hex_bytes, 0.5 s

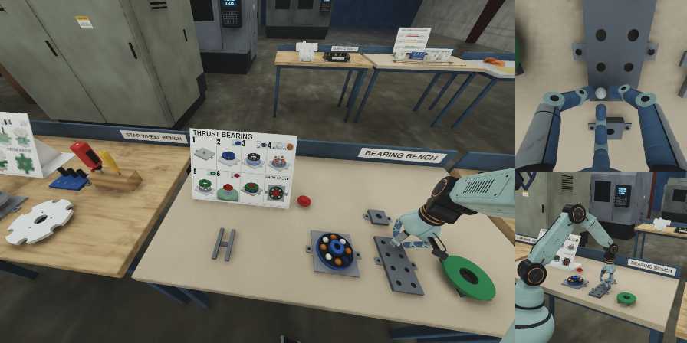R 486 592 262, 0 100 -1, -80 0 60, 26, tips 0 -21 146, 18 10 147, -18 10 146. Base. Camera 632, 0 70 71, 100 0 0

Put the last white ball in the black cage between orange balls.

7F9800880800800800D3A80080F8017E97FA7FE8137F17FF800800800
